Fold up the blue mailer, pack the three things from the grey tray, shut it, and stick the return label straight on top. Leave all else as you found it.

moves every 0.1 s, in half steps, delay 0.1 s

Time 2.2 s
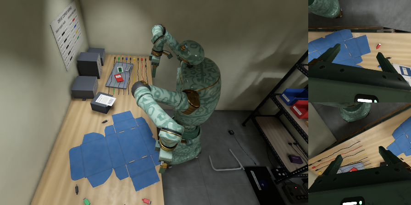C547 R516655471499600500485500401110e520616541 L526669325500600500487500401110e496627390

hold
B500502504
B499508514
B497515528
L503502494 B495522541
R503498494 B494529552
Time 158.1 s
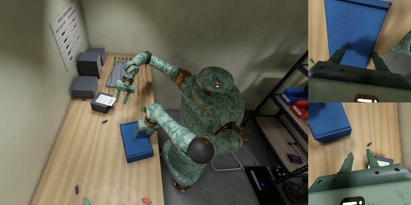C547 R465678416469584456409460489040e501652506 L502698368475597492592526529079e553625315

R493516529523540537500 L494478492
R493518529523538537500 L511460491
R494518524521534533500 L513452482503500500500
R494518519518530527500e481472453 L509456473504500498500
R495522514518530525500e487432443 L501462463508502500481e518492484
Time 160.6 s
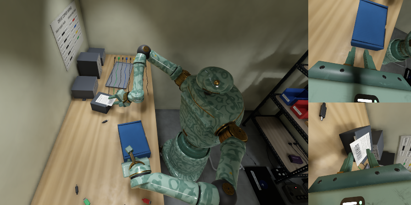C547 R445693433419553523449415514040e496628481 L492684328482579559596500530025e574646286

hold
hold
R501498501500500500460
hold
R500498500
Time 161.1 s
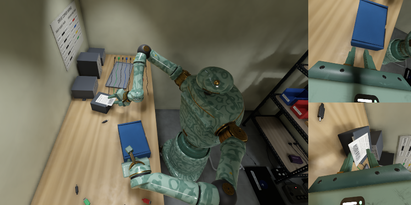C547 R446692432419553523448415514020e496627482 L493684328482579559596500530025e574646286

hold
hold
hold
R500480500500500500500 L500500500
R500456500
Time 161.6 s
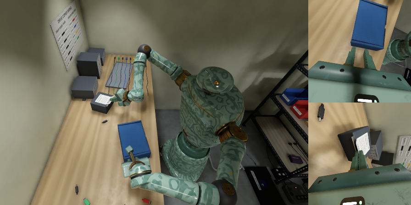C547 R445692432418553523449415514000e496627482 L493684328482579559596500530025e574646286

R500434500
R501426499
R508430491500498500500
R517440478500494500500
R533462455500488497500
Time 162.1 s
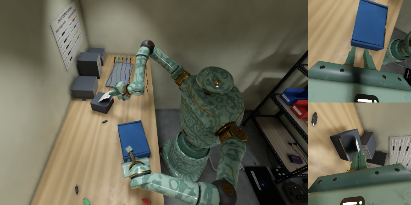C547 R446676432418553522449415514000e501620485 L492685328482579559596500530025e574646286

R546482434500482494500
R553492427500480494500
R556496424501480496500
R557496422500480494500
R557496422500478494500
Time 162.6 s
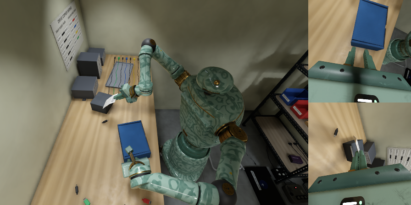C547 R458670415418556510444417505000e502615477 L492685328482579559596500530025e574646286

R556496424500478494500
R556496424500478494500
R556498424500480494500
R557498422500480494500
R556496424497478494500
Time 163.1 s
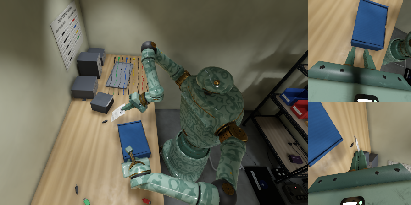C547 R473670393420560494440420493000e502612462 L492685328482579559596500530025e574646286

R556498424497478494500
R555508425500480494500
R552516431501480496500
R533512457500486497500
hold
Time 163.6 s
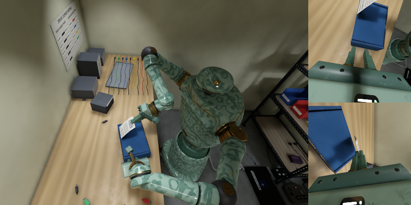C547 R488671372426564479439423481000e504613447 L492685328482579559596500530025e574646286

hold
hold
R497518503500502500500
R497536506499504499500 L499500507
R506534508501504493500 L486504542
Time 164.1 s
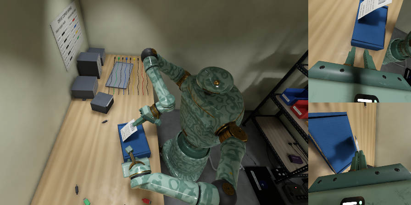C547 R489673371427564478439423481000e503614446 L493685328482579559596500530025e574646286

R516526509504502487500 L477508579
R520526510506500481500 L472510596
R522532509507500477500 L472512596500502500500
R522536506507500474500 L470512595
R516536504507500477500 L470514592
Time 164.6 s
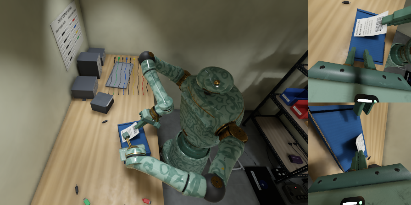C547 R493682373436574482428433479000e500619445 L487687347483579559596500529025e564647292

R510534504504500484500 L477520582e459504539
R507528504502500491500 L485526564
R504516501 L491526543
L494526524
L498524511
